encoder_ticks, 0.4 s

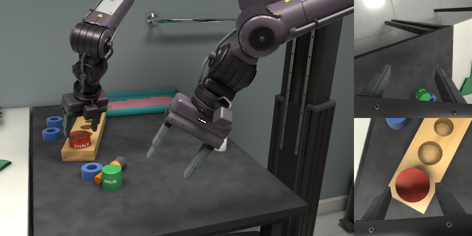R joints 76 12 -118 45 -74 -8 42, 565 -265 85, -2 -42 -91, -100 6 0, 69. L joints 78 46 -105 90 -36 -10 1, 589 157 160, 39 -30 -87, 70 -52 49, 70. Torso joints 875. Base. Camera 999 654 487, -61 -71 -35, -77 64 2
2908,2185,709,2556,1201,1952,2530,69,2939,2568,852,3066,1634,1935,2063,70,875,0,0,2048

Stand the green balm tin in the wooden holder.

2943,2220,763,2686,1266,1983,2427,69,2939,2568,852,3066,1633,1935,2063,70,875,0,0,2048
